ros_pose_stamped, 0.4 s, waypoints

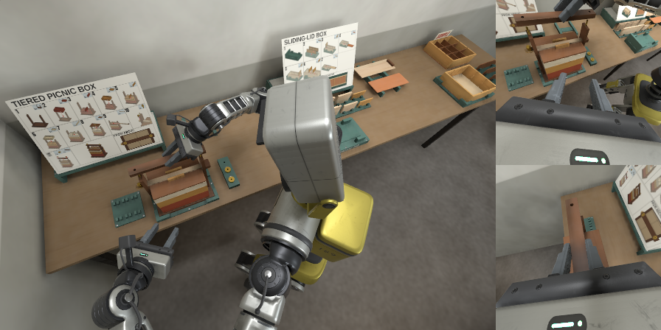R 476 41 293, 49 58 -65, 76 -65 0, 27. L 344 235 311, 21 -79 -58, -97 -25 0, 44. Base. Camera 115 294 958, 17 -46 -87, -90 -44 6
right_pose: {position: {x: 0.4759, y: 0.0405, z: 0.2929}, orientation: {x: -0.824, y: -0.380, z: -0.382, w: 0.178}}
right_gripper: {position: 0.0268}
left_pose: {position: {x: 0.3444, y: 0.2352, z: 0.3111}, orientation: {x: 0.703, y: -0.542, z: 0.363, w: 0.282}}
left_gripper: {position: 0.0445}
base: {forward: 0.0000, left: 0.0000, turn_left: 0.000}

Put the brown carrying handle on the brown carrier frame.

right_pose: {position: {x: 0.4750, y: 0.0396, z: 0.2754}, orientation: {x: -0.824, y: -0.380, z: -0.382, w: 0.178}}
right_gripper: {position: 0.0000}
left_pose: {position: {x: 0.3443, y: 0.2355, z: 0.3111}, orientation: {x: 0.703, y: -0.542, z: 0.363, w: 0.282}}
base: {forward: -0.0001, left: 0.0000, turn_left: 0.000}
